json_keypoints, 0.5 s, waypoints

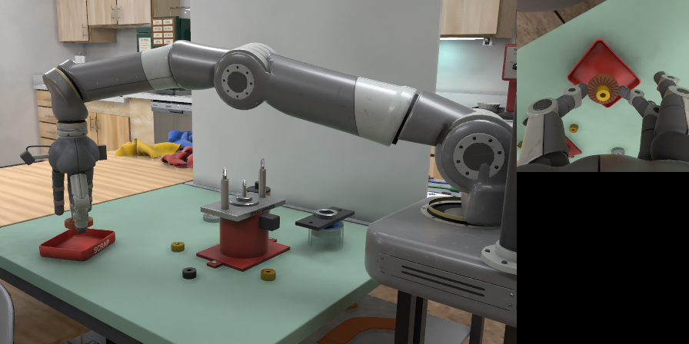R 777 273 73, 0 0 -100, 92 -39 0, 51, tips 0 -38 175, 30 95 176, 0 36 178, -30 95 176. Camera -218 831 415, 64 -74 -22, -75 -66 1
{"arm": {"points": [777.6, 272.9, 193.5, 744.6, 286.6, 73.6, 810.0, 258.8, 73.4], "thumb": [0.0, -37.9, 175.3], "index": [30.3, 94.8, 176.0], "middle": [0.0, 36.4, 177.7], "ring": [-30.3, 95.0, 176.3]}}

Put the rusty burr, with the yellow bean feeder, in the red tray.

{"arm": {"points": [778.6, 274.3, 150.8, 752.3, 285.2, 30.9, 804.3, 263.1, 30.8], "thumb": [0.0, -14.9, 169.3], "index": [30.3, 94.7, 176.1], "middle": [0.0, 0.4, 165.7], "ring": [-30.3, 95.9, 175.8]}}
